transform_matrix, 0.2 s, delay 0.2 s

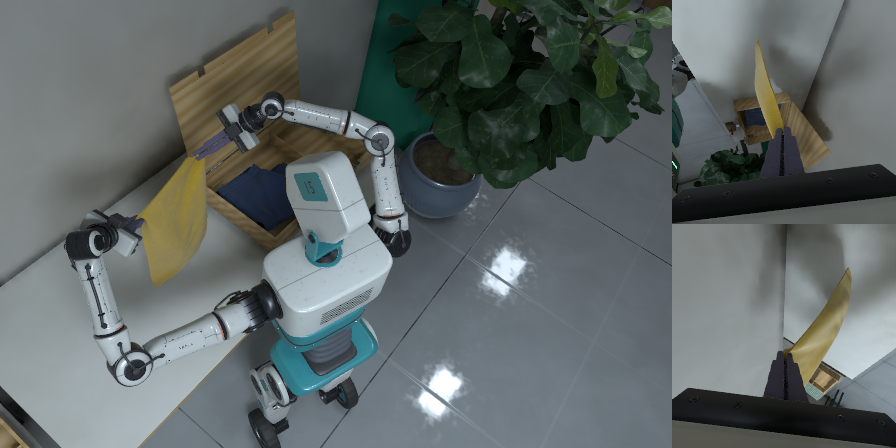R 485 161 1336, 23 75 -62, -81 -20 -54, 3. L 372 391 1303, 51 -53 -68, 83 52 21, 3. Base. Camera -505 532 2528, 42 -40 -82, -54 -83 13
right matrix: 0.532 -0.815 0.231 0.485 -0.631 -0.200 0.750 0.161 -0.564 -0.545 -0.620 1.336; gripper: 0.003
left matrix: -0.241 0.827 0.508 0.372 0.668 0.521 -0.532 0.391 -0.704 0.211 -0.678 1.303; gripper: 0.003
base: 0.000 0.000 0.000

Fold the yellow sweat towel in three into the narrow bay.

right matrix: 0.543 -0.814 0.206 0.474 -0.613 -0.217 0.759 0.182 -0.573 -0.539 -0.617 1.325; gripper: 0.000
left matrix: -0.274 0.833 0.481 0.340 0.530 0.548 -0.647 0.405 -0.802 0.078 -0.592 1.287; gripper: 0.000
